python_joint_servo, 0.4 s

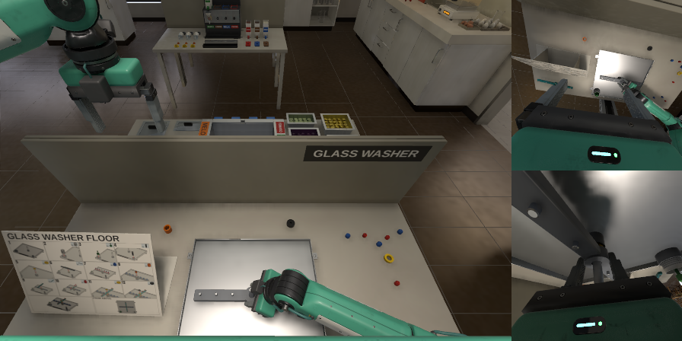R joints 9 28 -64 110 -156 58 -9, 330 14 70, 15 48 -86, -95 30 0, 45. L joints 105 53 -84 113 106 -103 62, 505 249 583, 0 0 -100, 0 -100 0, 110. Torso joints 918. Base. Head 0 48. Camera 133 1 867, 67 0 -75, 0 -100 0
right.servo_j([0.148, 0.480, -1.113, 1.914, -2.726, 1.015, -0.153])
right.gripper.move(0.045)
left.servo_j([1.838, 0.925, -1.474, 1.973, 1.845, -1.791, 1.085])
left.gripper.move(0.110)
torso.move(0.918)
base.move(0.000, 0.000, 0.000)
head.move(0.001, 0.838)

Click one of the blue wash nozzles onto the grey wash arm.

right.servo_j([0.152, 0.476, -1.114, 1.913, -2.730, 1.027, -0.151])
right.gripper.move(0.062)
left.servo_j([1.839, 0.926, -1.473, 1.974, 1.845, -1.791, 1.086])
